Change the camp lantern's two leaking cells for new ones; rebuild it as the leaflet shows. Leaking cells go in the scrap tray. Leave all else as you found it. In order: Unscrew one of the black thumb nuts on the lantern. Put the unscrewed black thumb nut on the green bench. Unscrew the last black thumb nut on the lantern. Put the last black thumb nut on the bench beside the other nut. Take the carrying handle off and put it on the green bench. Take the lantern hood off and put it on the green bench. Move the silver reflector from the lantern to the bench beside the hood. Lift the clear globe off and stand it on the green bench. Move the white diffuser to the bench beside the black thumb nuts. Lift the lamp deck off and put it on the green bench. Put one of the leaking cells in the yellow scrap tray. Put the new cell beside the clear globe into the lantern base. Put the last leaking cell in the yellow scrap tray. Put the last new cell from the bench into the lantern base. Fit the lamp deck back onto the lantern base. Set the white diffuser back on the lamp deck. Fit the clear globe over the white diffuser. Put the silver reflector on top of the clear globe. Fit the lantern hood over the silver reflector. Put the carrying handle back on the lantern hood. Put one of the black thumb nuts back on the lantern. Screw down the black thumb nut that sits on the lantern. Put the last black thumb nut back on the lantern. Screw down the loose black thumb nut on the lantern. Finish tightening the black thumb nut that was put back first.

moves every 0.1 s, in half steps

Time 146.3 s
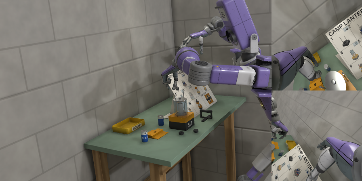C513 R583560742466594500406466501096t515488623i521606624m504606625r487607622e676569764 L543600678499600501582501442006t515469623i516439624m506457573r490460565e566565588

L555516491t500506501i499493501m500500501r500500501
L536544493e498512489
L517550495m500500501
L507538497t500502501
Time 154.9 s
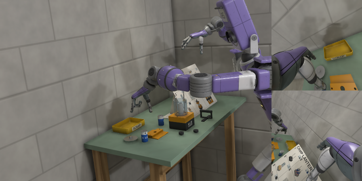C513 R582560742465594500406465501096t515488623i521606624m504606625r487607622e676570765 L499619653499600500596501473061t515505624i515402626m506456574r490460566e566578584

L584448538498514498500
L582452536500512498500t500501500e504468489
L582450536500514498500
L584450536500514498500
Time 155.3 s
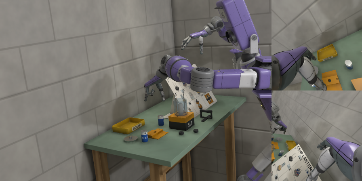C513 R583560742465594500406465501096t515488623i521606624m504606625r487607622e676570765 L518608661499600500593501463061t515507624i515404627m506456574r490460566e567572581

L584452538500514498500
L584450538500514500500
L584454538498514498500e503468517
L586460539498514498500e503462523
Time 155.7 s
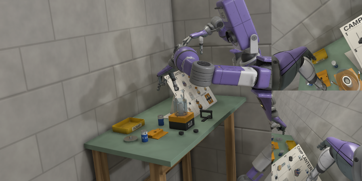C513 R583560742465594501406465501096t515488623i521606624m504606625r487607622e676570765 L536597669499600500589501454061t515507624i515404627m506456574r490460566e567566583

L582480538500512498500
L573508534500512500500
L554540524500512500500
L534570515500512498500
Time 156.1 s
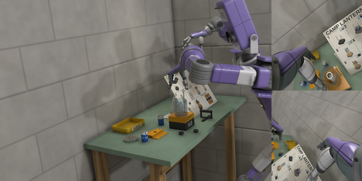C513 R583560742465594500406465501096t515488623i521606624m504606625r487607622e676570765 L550601675499600500584501446061t515507624i515404627m506456574r490460566e567564586

L517574508500510498500
L507558504500506498500
L502534500500504500500
L500516500
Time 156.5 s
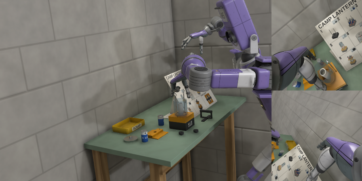C513 R582560742465594500406465501096t515488623i521606624m504606625r487607622e676570765 L551612676499600500582501442061t515507624i515404627m506456574r490460566e566572586

hold
hold
hold
L500520502500502498500t500497500i500498499e500504500
L500538502
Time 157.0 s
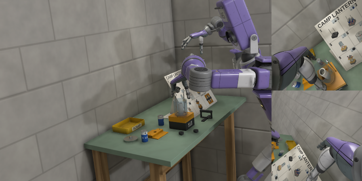C513 R583560742465594500406465501096t515488623i521606624m504606625r487607622e676570765 L552614676500600500581500442060t515506624i515405627m506456574r490460566e566572586

L498540502
L498532500
L500518500
Lt500495501m500500499
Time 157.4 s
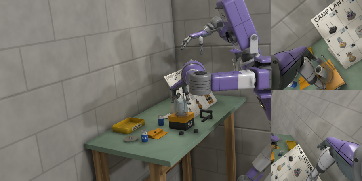C513 R582560742465594500406465501096t515488623i521606624m504606625r487607622e676570765 L551621676500600501581500442057t515504624i515406627m506456574r490460566e565576586

Lt500489501i500502500m500500497r500500498
Lt500489501i500503500r500500497
Lt500490501i500504501m500500497r500500497
Lt500489501i500505501m500500497r500500497
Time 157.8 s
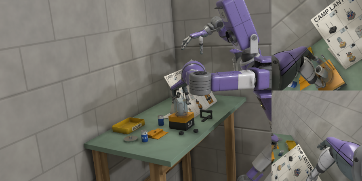C513 R583560742465594500406465501096t515488623i521606624m504606625r487607622e676570765 L551621676500600500581500442052t515499625i516408627m506456572r490460563e565576586

Lt500487501i500505501m500500497r500500497
Li500507501m500500497r500500497
Lt501487500i500509501m500500497r500499497
Lm500500497r500499497
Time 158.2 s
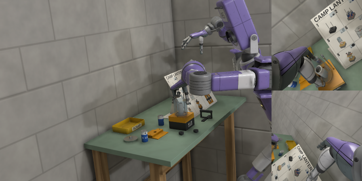C513 R583560742465594500406465501096t515488623i521606624m504606625r487607622e676570765 L551621676500600500581500442050t515497625i516409628m506456567r490459559e565576586

Lm500500497
Lt500486500i500509501m500500497r500499498
hold
Lm500499499r500499499
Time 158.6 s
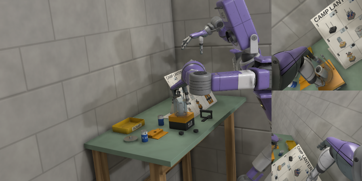C513 R583560742465594500406465501096t515488623i521606624m504606625r487607622e676570765 L551621676500600500581500442049t515496625i515409628m506456563r490458556e565576586

hold
Lt501484500i500512501r500499500
L500488500t501483500i500514501
L500474500t501482500
L500448500
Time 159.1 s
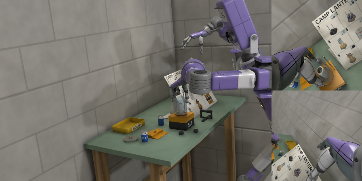C513 R582560742465594500406465501096t515488623i521606624m504606625r487607622e676570765 L551617676500600500581500442048t515496625i515411628m506455563r490457556e565575586

L500424500t501481499
L500408500e505444505
L502398500e510436508
Re502498498 L500394500
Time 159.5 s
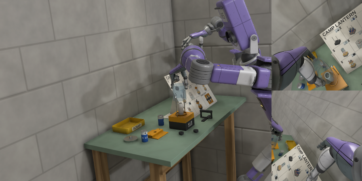C513 R582560742466594500406466501096t515488623i521606624m504606625r487607622e676570765 L551597676500600500581500442048t515496625i515410628m506455563r490457556e567564587

L500394498
L496400491
L490414481
L478438467
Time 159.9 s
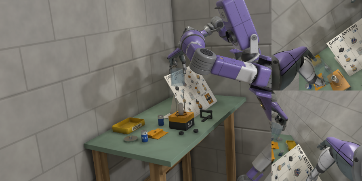C513 R583560742465594500406465501096t515488623i521606624m504606625r487607622e676569764 L550576673500600501581500441048t515496625i515410628m506455563r490457556e570553587

L470472451
L460514436
L456544429
L454560427
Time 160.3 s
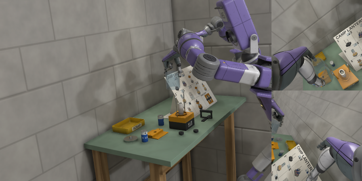C513 R582560742465594500406465501096t515488623i521606624m504606625r487607622e676569764 L541580659500600501581500442048t515496625i515410628m506455563r490457556e570558577

L456566429
L459566432e515544438
L457566432
L458566430
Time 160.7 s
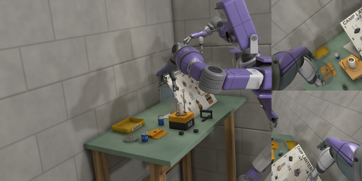C513 R583560742465594500406465501096t515488623i521606624m504606625r487607622e676570764 L532595644500600501581500441048t515496625i515410628m506455563r490457556e573569563

L458566430
L456568429
L456568429
L456566429500500502500t500482500
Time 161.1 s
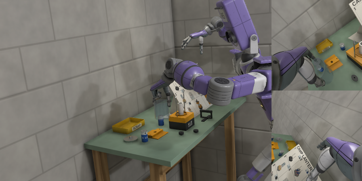C513 R582560742465594500406465501096t515488623i521606624m504606625r487607622e676570764 L522610629500600501581500441048t515496625i515410628m506455563r490457556e578579553

L457566432e525528467
L457568432
L459568432
L462572437
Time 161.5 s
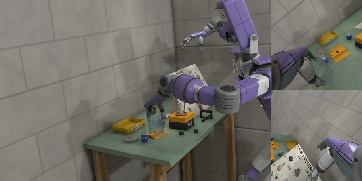C513 R582560742465594500406465501096t515488623i521606624m504606625r487607622e676570764 L513625614500600501581500441048t515496625i515410628m506455563r490457556e584585546

L465570444
L476562460
L486548479
L494534491
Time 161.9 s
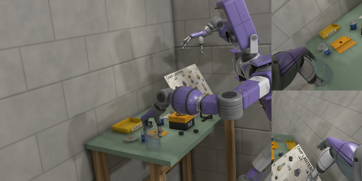C513 R582560742465594500406465501096t515488623i521606624m504606625r487607622e676570764 L508637607500600501581500441048t515496625i515410628m506455563r490457556e586591545

L498522498
hold
L500502502
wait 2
L500502500t501485500i501510501
Lt500494500i500504500
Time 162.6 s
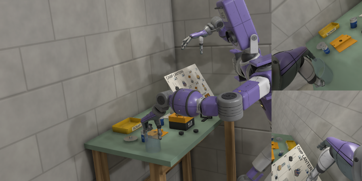C513 R583560742465594500406465501096t515488623i521606624m504606625r487607622e676570764 L508639606500600500581500441048t514496625i515410628m506455563r490457556e586593545

Lt500501500i500499500
Lt500501500
Lt500502500i500499500
Lt500502500i500499500
Lt500503501
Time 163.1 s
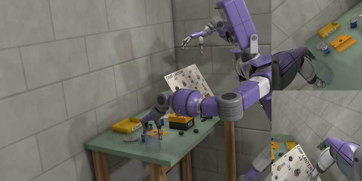C513 R583560742465594500406465501096t515488623i521606624m504606625r487607622e676570764 L508639607500600500581501441054t514500625i515406627m506455563r490457556e586593545

Li500499500
Lt500501500
hold
hold
hold
